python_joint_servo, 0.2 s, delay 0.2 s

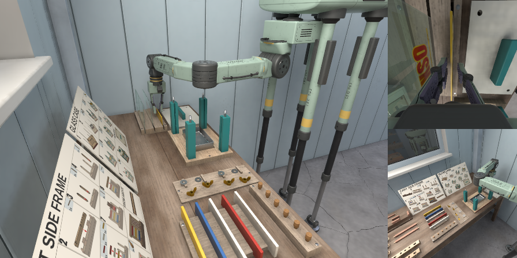R joints -16 91 91 93 -89 -89 13, 705 -277 791, 4 0 -100, -100 0 -4, 22. Torso joints 618. Base. Camera 921 868 1252, -31 -84 -45, -94 35 -1
arm.servo_j([-0.281, 1.584, 1.581, 1.628, -1.546, -1.552, 0.223])
arm.gripper.move(0.022)
torso.move(0.618)
base.move(0.000, 0.000, 0.000)

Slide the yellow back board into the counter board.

arm.servo_j([-0.283, 1.582, 1.587, 1.631, -1.542, -1.545, 0.222])
